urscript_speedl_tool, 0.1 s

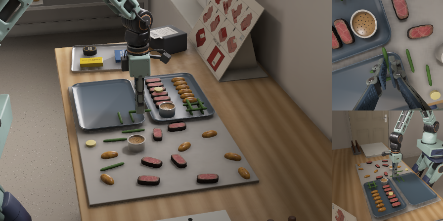R -77 827 1476, 1 100 0, 15 0 -99, 8. Base. Camera 894, 0 50 87, 100 0 0

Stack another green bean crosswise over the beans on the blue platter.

speedl(in_tool([-0.128, -0.115, -0.005, -0.04, -0.04, -0.26]), a=5)
rq_move(244)
set_base([0.000, 0.000, 0.00])
